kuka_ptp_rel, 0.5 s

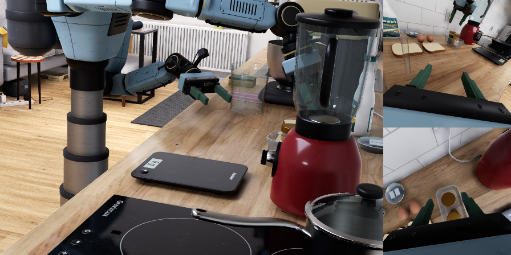R joints 96 24 -108 49 -95 60 45, 707 -282 1058, 47 -12 -87, -26 -96 0, 67. L joints -12 -7 -21 125 -157 47 -31, 408 -14 977, 74 -62 -26, -64 -77 1, 72. Torso joints 348. Camera 770 -1603 1368, -25 93 -28, 96 28 7

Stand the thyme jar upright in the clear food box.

R: PTP_REL {A1 8.97, A2 9.07, A3 -3.56, A4 21.23, A5 -1.60, A6 3.97, A7 10.88}
L: PTP_REL {A1 0.12, A2 0.00, A3 0.08, A4 0.01, A5 0.07, A6 0.13, A7 0.06}
